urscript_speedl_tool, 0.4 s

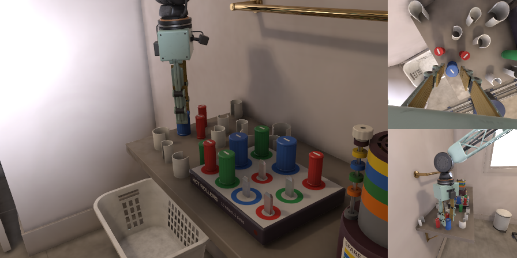R -58 368 953, 0 100 0, -7 0 -100, 54. Camera 439, -3 41 91, 100 7 0

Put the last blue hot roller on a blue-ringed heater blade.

speedl(in_tool([-0.001, -0.002, 0.004, 0.00, 0.00, 0.00]), a=5)
rq_move(235)
